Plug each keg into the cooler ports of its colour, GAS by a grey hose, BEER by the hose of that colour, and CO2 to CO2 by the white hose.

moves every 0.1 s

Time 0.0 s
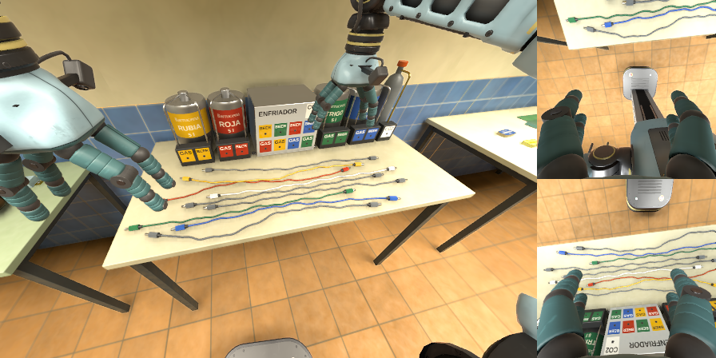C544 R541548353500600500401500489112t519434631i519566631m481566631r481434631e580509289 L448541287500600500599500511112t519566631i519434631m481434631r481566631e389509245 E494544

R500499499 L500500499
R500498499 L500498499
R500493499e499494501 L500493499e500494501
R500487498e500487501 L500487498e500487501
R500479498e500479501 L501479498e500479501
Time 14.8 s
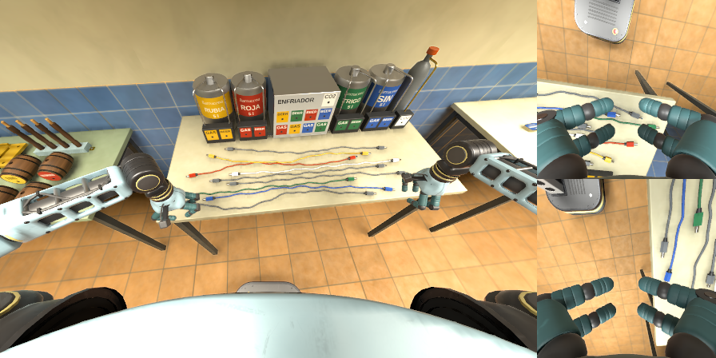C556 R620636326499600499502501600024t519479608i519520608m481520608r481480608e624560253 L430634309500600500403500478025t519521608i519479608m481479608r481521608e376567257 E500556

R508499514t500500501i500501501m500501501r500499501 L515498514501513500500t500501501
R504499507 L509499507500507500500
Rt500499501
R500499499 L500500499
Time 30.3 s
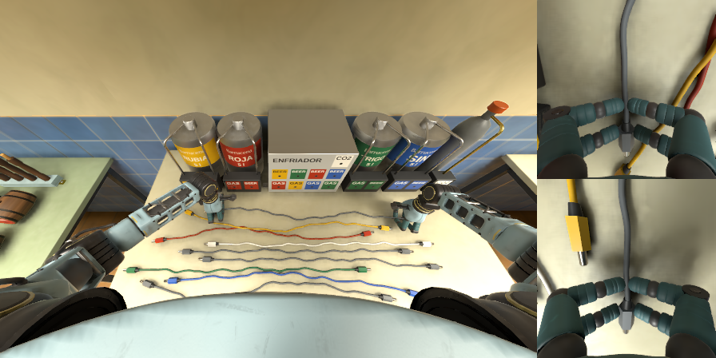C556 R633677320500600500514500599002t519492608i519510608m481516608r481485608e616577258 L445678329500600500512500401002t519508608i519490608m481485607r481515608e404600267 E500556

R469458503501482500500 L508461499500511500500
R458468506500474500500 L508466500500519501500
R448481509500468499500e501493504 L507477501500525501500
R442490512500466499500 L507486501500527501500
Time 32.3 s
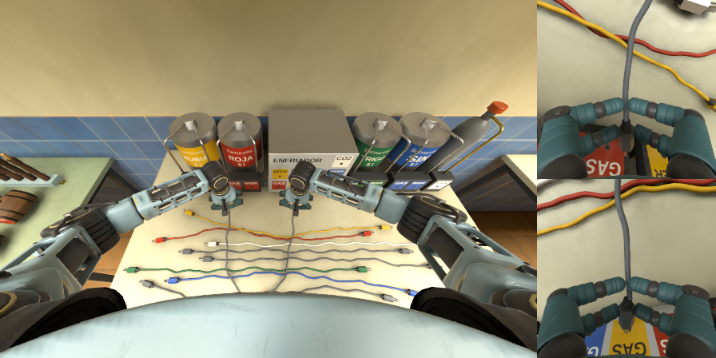C556 R522665331501600503401501514002t519492608i519510608m481516608r481485608e582592286 L458665331499600504402500481002t519508609i519490609m481485607r481515608e404592278 E500556

R458519500501486500500 L509517500500517500500
R471516499501490500500 L508516499500512500500
R485510499 L505511499501507500500
hold
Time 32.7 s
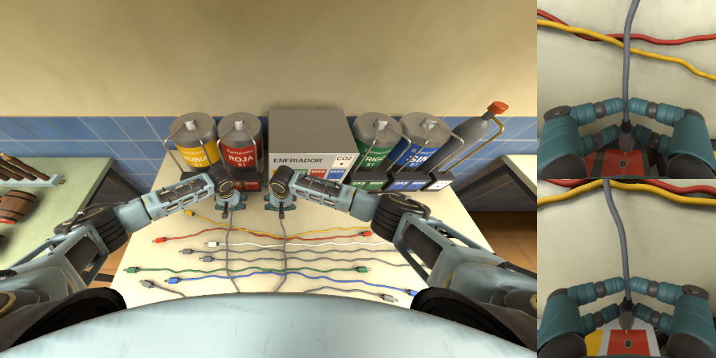C556 R510671331501600504400501500002t519492608i519510608m481516608r481485608e570594288 L461671331500600504400500499002t519508609i519490609m481485607r481515608e408593279 E500556

R500501499
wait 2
L500499499500500500500
hold
R501500499
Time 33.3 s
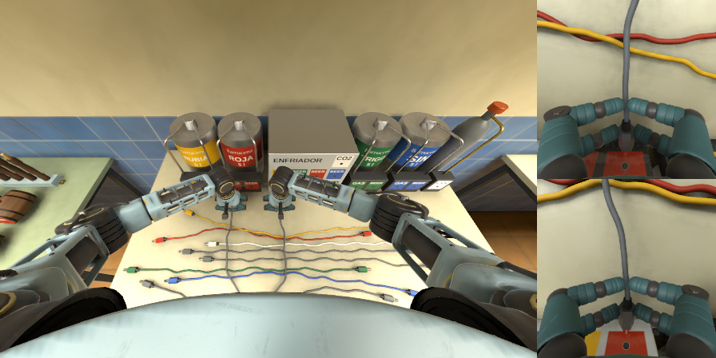C556 R509671331501600504400501500002t519492608i519510609m481516608r481485608e570594288 L461671331500600504400500499002t519508609i519490609m481485607r481515608e408593279 E500556

hold
hold
hold
R502499507500498500500 L501500507
R502498515500497500500 L501500514
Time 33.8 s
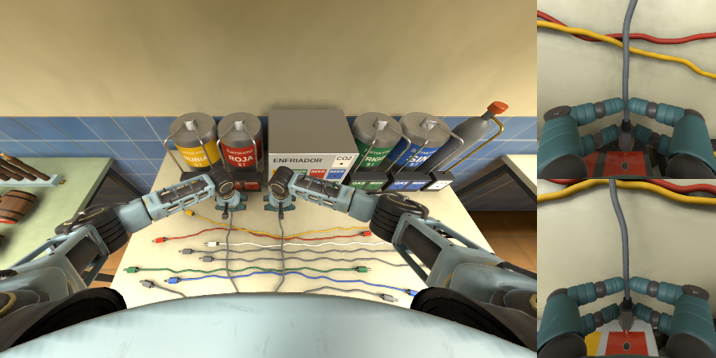C556 R510671332501600504400501499002t519491608i519510609m481516608r481485608e570594288 L461671331500600504400500499002t519508609i519490609m481485607r481515608e408593279 E500556

R502498519500496500500 L502500517
R502498517500497500500 L502500515
R502498513 L501500512500501500500
R501499509 L501499509
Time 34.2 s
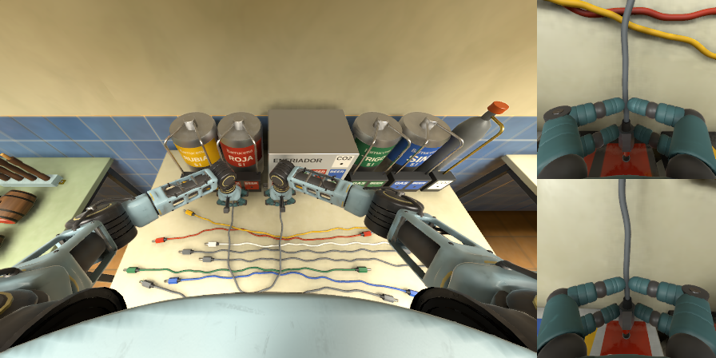C556 R510671338501600504400501495002t519491608i519510609m481516608r481485608e567593290 L461672337500600504400500500002t519508609i519490609m481485607r481515608e411593281 E500556

R501499508 L500499508
R501499508 L500499507
R500499508 L501499508
R500499509 L501499508
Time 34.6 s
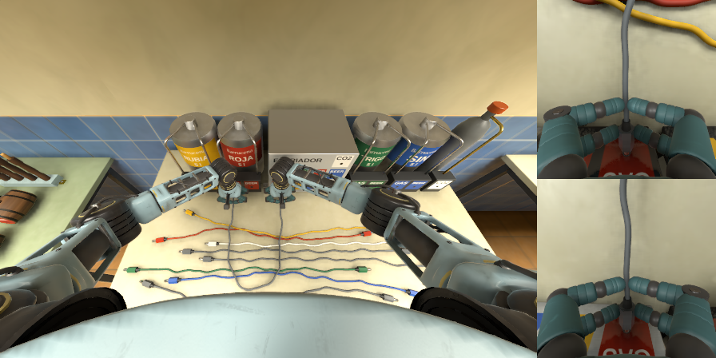C556 R510671341501600503400501495002t519491608i519510609m481516608r481485608e565592291 L461672340500600504400500500002t519508609i519490609m481485607r481515608e413593283 E500556

R501500509 L501499509
R501500510 L500499509
L501499507
hold
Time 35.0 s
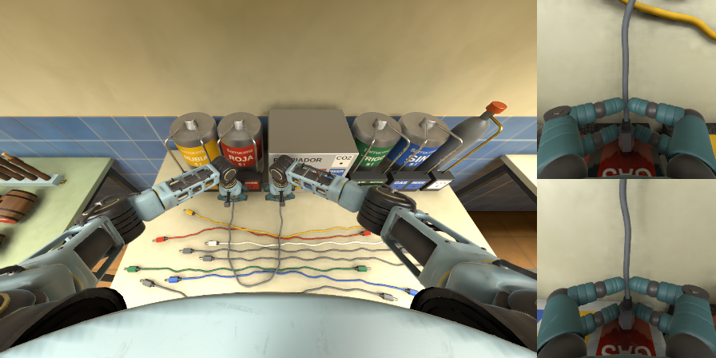C556 R510671344501600504400501495002t519491608i519510609m481516608r481485608e563592293 L461671343500600504400500500002t519508609i519490609m481485607r481515608e415593285 E500556

hold
hold
R502499505t500510493i500485488m500485489r500513490 L500499505t500490492i500515488m500514491r500486490
R502499506t500514488i500480480m500479482r500519483 L500499506t500486487i500520480m500520483r500480482
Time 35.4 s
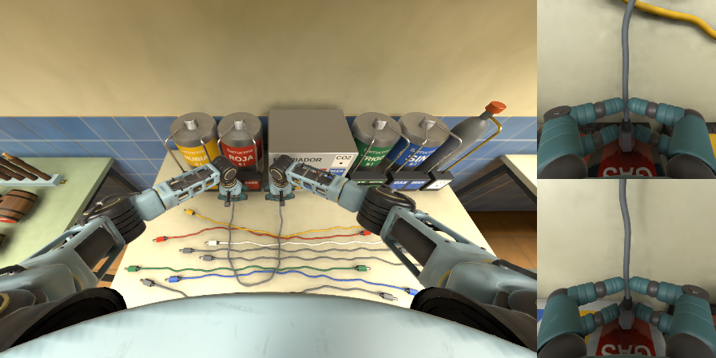C556 R510671344501600504400501495002t519491608i519510609m481516608r481485608e563592293 L462671343500600504400500500001t519508609i519490609m481485607r481515608e415593286 E500556

R502498508r500520483 L500499508i500521480r500479482
R501498510 L500499510
R501499512m500479481 L500499511
R501499513i500480480 L500499512
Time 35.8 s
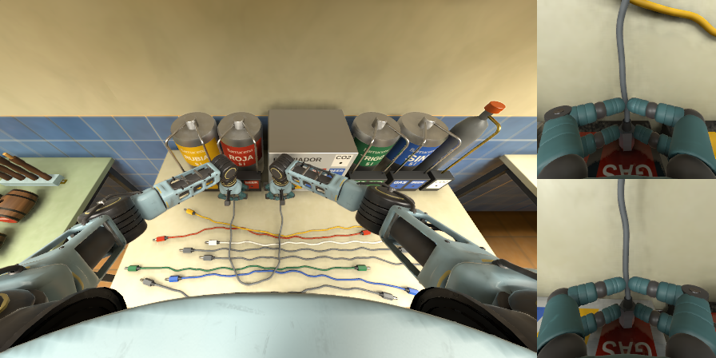C556 R510671346501600504400501495001t519492608i519510609m481515608r481487607e562591294 L461671345500600505400500500001t519508608i519491608m481486607r481515608e416593287 E500556

L500500510m500519483
hold
R501500506 L500500506
R501500502 L500500502
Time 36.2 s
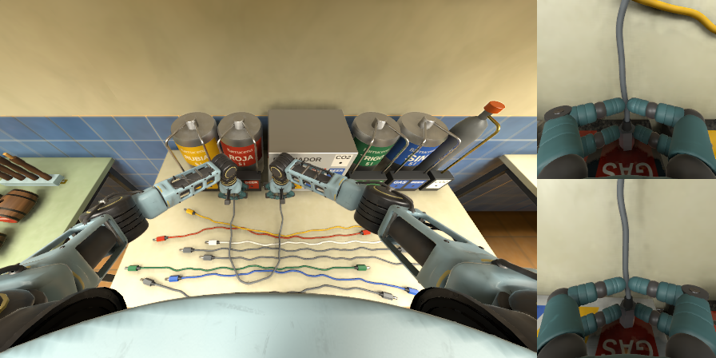C556 R510671346501600504400501495001t519492608i519510609m481515609r481487607e561591295 L461671346500600505400500500001t519508608i519491608m481486607r481515608e416593288 E500556

R501500501 L500500501
hold
hold
hold
Rt500512489i500482482m500481483r500516486 Lt500488489i500518483m500517485r500481484
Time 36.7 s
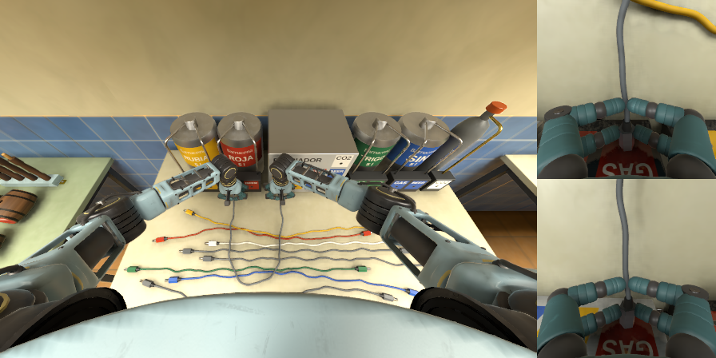C556 R510671345501600504400501495001t519492608i519510609m481515608r481487607e562591293 L461671344500600504400500500001t519508608i519491608m481486607r481515608e415593286 E500556

Rt500503496i500492492m500489492r500508494 Lt500497495i500508492m500509493r500490492
Rt500491500i500506499m500501499r500496501 Lt500509499i500494499m500497500r500502499
Rt500487501i500512500m500506500r500492502 Lt500513501i500488501m500493502r500506501
Rt500486502i500514501m500506500r500491502 Lt500514502i500486502m500492502r500506501
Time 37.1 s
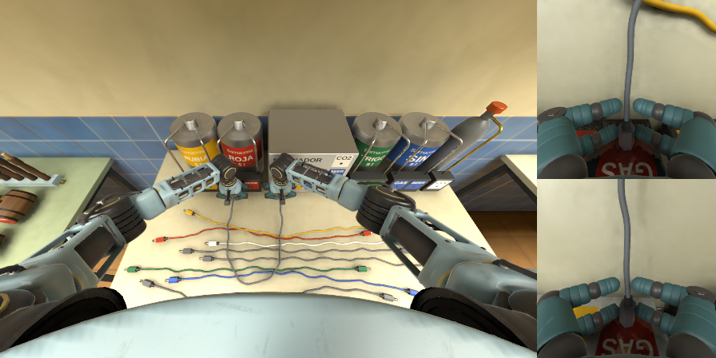C556 R510671345501600504400501495016t519483608i519515608m481518608r481483608e562591292 L461671344500600504400500500015t519517608i519485608m481482608r481518608e415593285 E500556

R501500499t500492502m500506501r500493502 L501500500t500508502i500490502m500493502r500506502
Rt500498501i500504501m500503501r500497501 L501499497t500502500i500496501m500497501r500503501
Rm500501500 Lr500501500
R501499496m500499500r500501500 L500499495t500499500m500501500
